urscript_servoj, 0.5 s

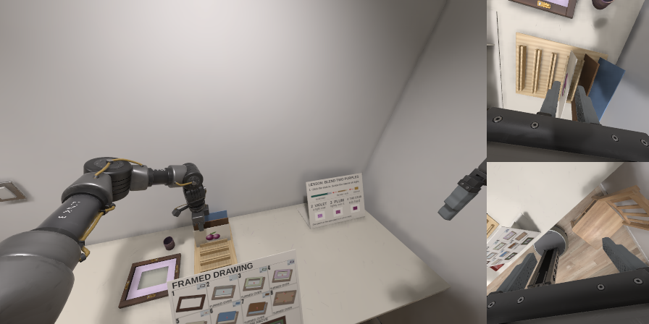R joints -25 141 38 108 -74 42 142, 452 -379 564, 0 0 -100, 0 -100 0, 110. L joints 84 37 -108 83 -68 -2 74, 556 330 172, 1 0 -100, 88 47 1, 26. Torso joints 904. Base. Head 14 32. Camera 137 22 822, 82 21 -53, 25 -97 0
servoj([-0.4408, 2.4585, 0.6642, 1.8849, -1.2949, 0.7375, 2.4845]) # right
rq_move(0) # right
servoj([1.4676, 0.6499, -1.8901, 1.4420, -1.1809, -0.0401, 1.2859]) # left
rq_move(194) # left
set_torso([0.904])
set_base([0.000, 0.000, 0.0000])
set_head([0.2491, 0.5602])

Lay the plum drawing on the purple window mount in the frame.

servoj([-0.4388, 2.4622, 0.6642, 1.8807, -1.2973, 0.7421, 2.4815]) # right
servoj([1.4338, 0.6221, -1.9292, 1.3793, -1.1228, -0.0273, 1.2584]) # left
set_torso([0.902])
set_base([0.000, 0.000, 0.0003])
